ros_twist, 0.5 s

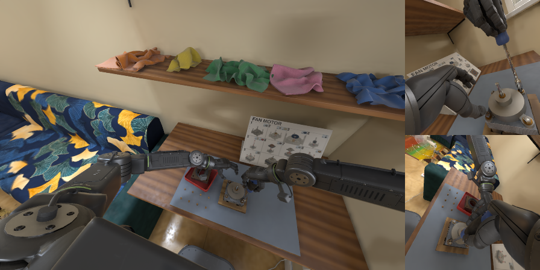R 399 -75 246, -12 -5 -99, 33 94 -8, 19, tips 12 22 104, 20 51 105, 5 56 105, -9 36 47, -18 35 43. L 477 6 152, -2 -52 -85, -52 73 -43, 49, tips 13 -8 104, 20 -70 106, 5 -70 105, -8 -34 55, -18 -33 50. Base. Camera 131 27 755, 66 23 -71, 33 -94 0

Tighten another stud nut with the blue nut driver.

right_twist: {linear: {x: 0.001, y: -0.007, z: 0.001}, angular: {x: 0.00, y: 0.00, z: 1.78}}
right_gripper: {position: 0.004}
right_thumb: {thumb_x: 0.000, thumb_y: 0.000, thumb_z: 0.000}
right_index: {index_x: 0.000, index_y: 0.000, index_z: 0.000}
right_middle: {middle_x: 0.000, middle_y: 0.000, middle_z: 0.000}
right_ring: {ring_x: 0.000, ring_y: 0.000, ring_z: 0.000}
right_little: {little_x: 0.000, little_y: 0.000, little_z: 0.000}
left_twist: {linear: {x: 0.000, y: 0.000, z: 0.000}, angular: {x: 0.00, y: 0.00, z: 0.00}}
left_gripper: {position: 0.050}
left_thumb: {thumb_x: 0.000, thumb_y: 0.000, thumb_z: 0.000}
left_index: {index_x: 0.000, index_y: 0.000, index_z: 0.000}
left_middle: {middle_x: 0.000, middle_y: 0.000, middle_z: 0.000}
left_ring: {ring_x: 0.000, ring_y: 0.000, ring_z: 0.000}
left_little: {little_x: 0.000, little_y: 0.000, little_z: 0.000}
cmd_vel: {linear: {x: 0.000, y: 0.000}, angular: {z: 0.000}}
